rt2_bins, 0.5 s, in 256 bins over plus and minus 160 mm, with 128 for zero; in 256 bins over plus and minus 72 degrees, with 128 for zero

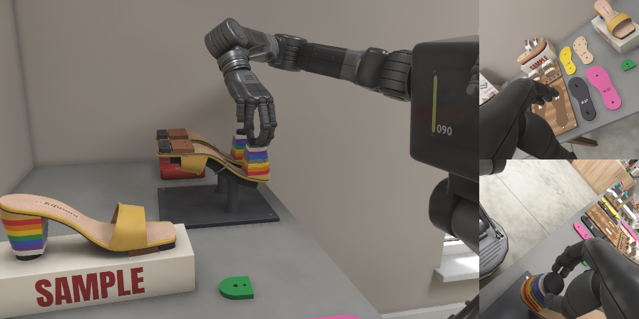R 405 -217 167, -1 2 -100, -17 99 2, 32, tips 15 23 125, 23 71 125, 5 70 126, -9 41 58, -22 41 52. L 326 265 315, 0 0 -100, -100 0 0, 96, tips 15 12 123, 21 -106 124, 4 -106 125, -13 -107 122, -28 -104 102. Base. Camera 708 535 343, -32 -91 -27, -94 33 1

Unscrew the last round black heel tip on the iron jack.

0 127 127 128 128 128 40 138 128 124 128 128 132 128 129 133 128 127 127 133 128 126 133 127 127 128 128 128 128 0 128 128 128 128 128 128 128 128 128 128 128 128 128 128 128 128 128 128
